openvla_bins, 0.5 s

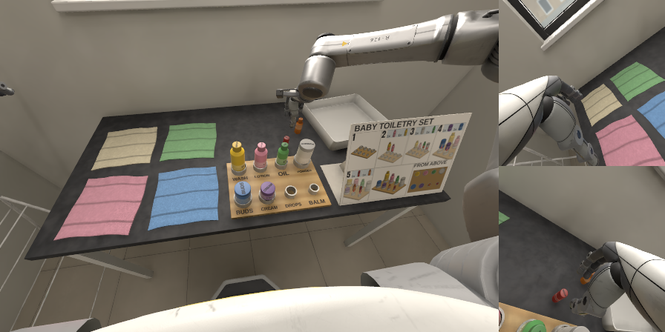R 154 -179 689, 0 61 79, 2 -79 61, 48, tips 13 19 134, 25 84 136, 7 83 135, -11 43 71. L -511 -113 345, 0 61 79, 14 78 -61, 104, tips 9 10 133, 25 -112 135, 7 -113 135, -11 -113 131. Base. Head -8 52. Camera 631, 0 -61 -79

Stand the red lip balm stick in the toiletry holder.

134 147 181 128 128 130 112 128 127 128 128 127 128 128 128 128 128 128 128 128 128 128 128 128 128 255 128 128 128 128 128 128 128 128 128 128 128 128 128 128 128 128 128
